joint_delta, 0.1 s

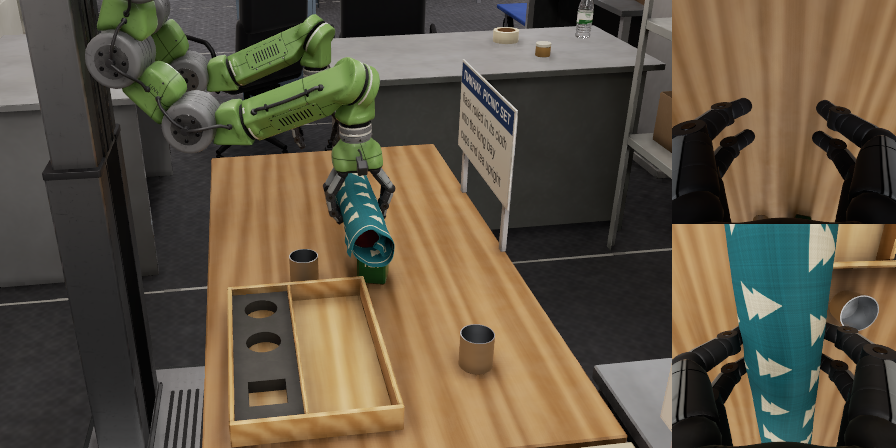R joints 12 -22 54 79 127 140 -67, 438 -268 146, 4 1 -100, -100 -3 -4, 64, tips 18 -40 146, 18 40 146, -18 40 147, -18 -40 146. L joints -4 -23 39 96 120 147 -56, 393 175 126, 0 0 -100, 100 0 0, 63, tips 18 39 147, 18 -40 147, -18 -40 147, -18 40 147. Torso joints 815. Base. Camera 269 -1614 806, 8 89 -45, 99 -10 -2

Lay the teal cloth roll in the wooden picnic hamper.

R583456535501484512405485t500530492i500454484m500455484r500543485 L500500500500500499501499t500501500i500500500m500500500r500500500 B500500500
